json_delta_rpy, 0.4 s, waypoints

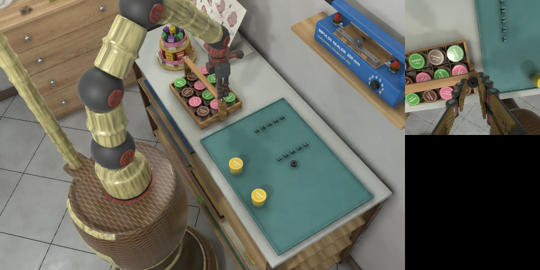R 543 -13 1009, 0 0 -100, -51 -86 -1, 22. Base. Camera -272 -652 2199, 42 40 -82, 60 -80 -8

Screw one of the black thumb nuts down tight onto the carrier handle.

{"arm": {"position": {"x": -0.1, "y": -0.5, "z": -2.6}, "grip": 0.00}, "base": {"forward": 0.0, "left": -0.1, "turn_left": 0.0}}
